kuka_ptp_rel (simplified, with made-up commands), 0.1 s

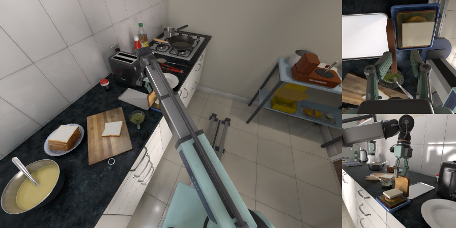R joints -50 103 159 158 -3 -107 50, 539 558 126, 0 -8 -100, -2 -100 8, 43. Torso joints 586. Base. Camera 24 201 669, 57 25 -78, 41 -91 0

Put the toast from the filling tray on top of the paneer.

GRIP(42.8)
